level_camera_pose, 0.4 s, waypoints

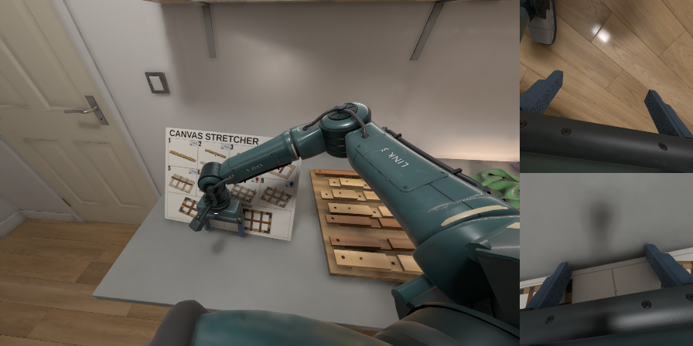R -111 489 325, 0 100 0, -98 0 20, 100. L -344 937 -220, 0 100 1, -94 1 -35, 110. Base. Head -20 39. Camera 1339, 0 63 77, 100 0 0
R472622331500600500402500520100 L414734195500600501406501465110 B500500500 E500500

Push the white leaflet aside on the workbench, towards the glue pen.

R477622347500600500401500513100 E501500
